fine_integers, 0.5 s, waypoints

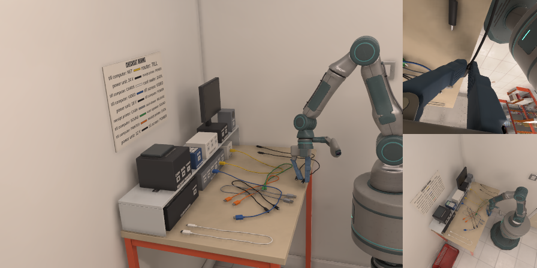R 357 109 858, -9 34 -94, -99 -10 6, 8. Base. Camera 8 1621 1594, 46 -83 -31, -88 -46 -8
35726,10863,85759,-21503,19672,4393,813,0,0,0

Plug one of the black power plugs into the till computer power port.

43290,9062,95224,-16638,23293,3657,0,-3,-1,0
